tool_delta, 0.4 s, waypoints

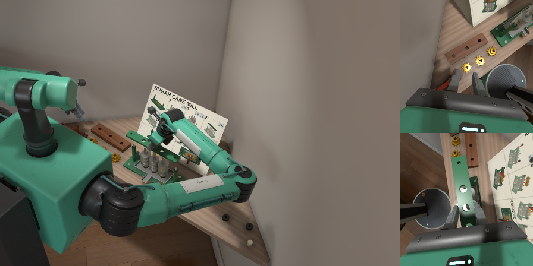R -84 1249 1167, -35 91 21, 53 1 85, 37. L -410 1272 1341, 41 91 9, 21 0 -98, 29. Base. Camera 1443, 6 71 71, 100 -8 0

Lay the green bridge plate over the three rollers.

R493510513500500500490 L500500500 B500500500
